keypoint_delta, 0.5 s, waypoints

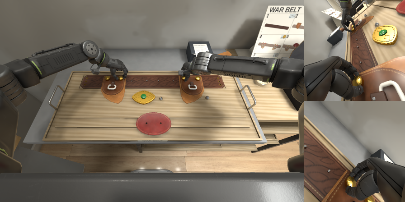R 170 519 467, 0 100 -1, -8 1 100, 20, tips 13 23 104, 21 56 105, 5 55 106, -8 35 47, -18 34 43. L -161 519 468, 0 100 -1, -94 0 -34, 20, tips 13 -22 104, 20 -55 105, 5 -55 105, -8 -35 47, -18 -35 43. Base. Head 0 58. Camera 551, 0 85 53, 100 0 0

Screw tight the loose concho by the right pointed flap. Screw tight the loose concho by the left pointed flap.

R499500501489500516515500484t501507498i499496498m500496498r500500501l500501500 L500499500514501518488500483t500493498i500504498m500504498r500501500l501501501 B500500499
